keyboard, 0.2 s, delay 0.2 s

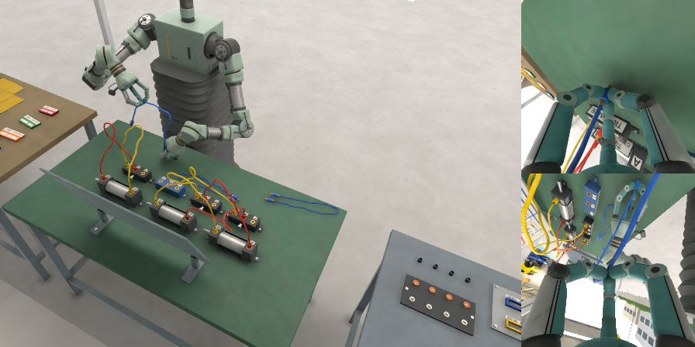R -447 919 1292, 61 71 -36, 52 0 86, 4, tips 0 -11 132, 9 5 133, -6 6 132. L -396 1202 1268, -62 77 10, 77 63 -6, 8, tips 0 8 145, 14 -7 145, -11 -5 146. Base. Camera 1234, 4 71 70, 100 -6 0

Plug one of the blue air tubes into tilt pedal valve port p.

R> a23 r3 w3 k4 e5 l4 x4 L> a2 r31 s6 l1 z17
